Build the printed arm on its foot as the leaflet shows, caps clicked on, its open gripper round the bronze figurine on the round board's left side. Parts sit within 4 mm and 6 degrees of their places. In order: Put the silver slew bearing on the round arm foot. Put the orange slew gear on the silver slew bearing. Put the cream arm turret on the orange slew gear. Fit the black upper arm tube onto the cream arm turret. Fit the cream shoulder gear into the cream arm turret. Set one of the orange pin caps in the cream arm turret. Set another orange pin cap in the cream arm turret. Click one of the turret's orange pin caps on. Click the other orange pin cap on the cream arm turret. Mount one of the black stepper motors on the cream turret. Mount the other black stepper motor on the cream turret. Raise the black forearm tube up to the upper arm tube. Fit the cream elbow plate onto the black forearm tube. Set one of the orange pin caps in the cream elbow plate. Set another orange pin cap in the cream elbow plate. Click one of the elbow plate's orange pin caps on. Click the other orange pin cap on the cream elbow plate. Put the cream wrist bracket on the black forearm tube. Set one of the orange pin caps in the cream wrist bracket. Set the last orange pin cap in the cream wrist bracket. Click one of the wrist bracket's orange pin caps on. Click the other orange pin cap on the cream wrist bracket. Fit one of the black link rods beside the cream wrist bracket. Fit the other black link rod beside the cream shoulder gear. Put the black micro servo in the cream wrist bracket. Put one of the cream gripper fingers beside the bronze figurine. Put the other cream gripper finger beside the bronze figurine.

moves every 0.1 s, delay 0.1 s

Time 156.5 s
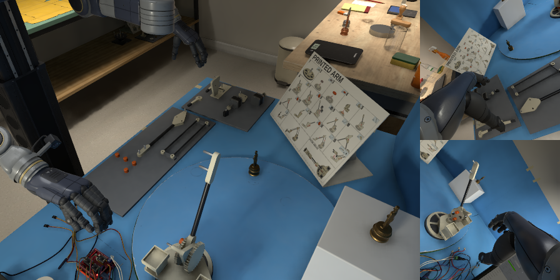C540 R434642351527590466590464475065t515507624i521586625m504587625r487588622l474586610e321586362 L479641530500600500414500550096t515512623i521394624m504394625r487393622l472396602e464579474

R469517504514512511500
R470515505512512510500
R473513504510511509500
R476510505509509508500
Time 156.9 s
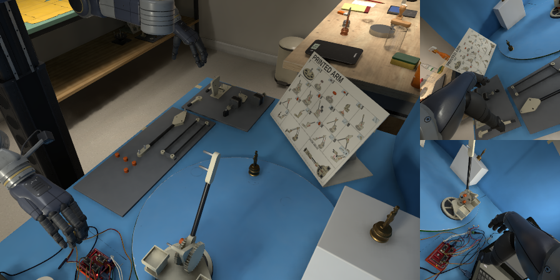C540 R419650353507598483587485452065t515507624i521586625m504587625r487588622l474586610e319579363 L479641530500600500414500550096t515512623i521394624m504394625r487393622l472396602e464579474

R480508505507507507500e500485500
R484506504505506505500e501488500
R488504504504504504500
R492502503503503503500
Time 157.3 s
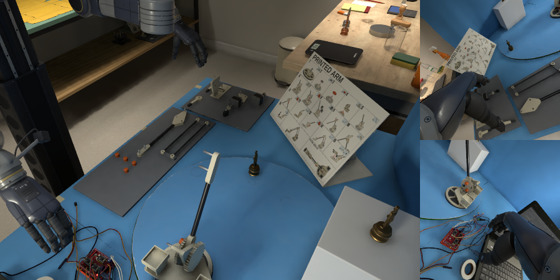C540 R413653355499599490583495445065t515507624i521586625m504587625r487588622l474586610e318574363 L479641530500600500414500550096t515512623i521394624m504394625r487393622l472396602e464578474

R497500502501501501500
hold
hold
R505499501
R512499501
